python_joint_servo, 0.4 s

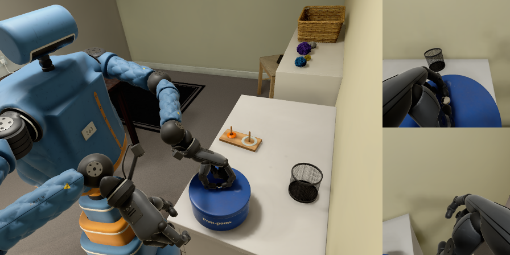R joints 80 74 -72 123 42 -77 123, 544 -371 192, 52 33 -79, 53 -85 0, 30, tips 18 15 108, 27 78 109, 6 44 75, -13 40 67. L joints 83 -12 -89 60 38 -71 109, 604 -171 88, 17 -38 -91, -94 -35 -2, 5, tips 18 -31 107, 25 -61 109, 6 -45 63, -14 -43 56. Torso joints 429. Camera 690 -665 703, -23 77 -60, 97 20 -12
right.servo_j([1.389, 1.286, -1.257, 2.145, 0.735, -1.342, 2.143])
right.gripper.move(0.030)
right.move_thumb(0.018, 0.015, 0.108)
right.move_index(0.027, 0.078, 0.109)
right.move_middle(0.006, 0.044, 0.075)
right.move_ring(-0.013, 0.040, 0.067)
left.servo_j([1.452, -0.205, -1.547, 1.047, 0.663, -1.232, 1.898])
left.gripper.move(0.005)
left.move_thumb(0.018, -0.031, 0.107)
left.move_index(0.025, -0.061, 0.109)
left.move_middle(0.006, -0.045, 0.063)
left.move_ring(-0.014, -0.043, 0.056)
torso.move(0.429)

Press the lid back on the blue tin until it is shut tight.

right.servo_j([1.388, 1.284, -1.258, 2.139, 0.735, -1.339, 2.140])
right.move_index(0.026, 0.078, 0.109)
right.move_middle(0.006, 0.044, 0.074)
left.servo_j([1.425, -0.217, -1.565, 1.018, 0.638, -1.213, 1.900])
left.gripper.move(0.000)
left.move_thumb(0.020, -0.041, 0.104)
left.move_index(0.024, -0.052, 0.105)
left.move_ring(-0.013, -0.042, 0.057)
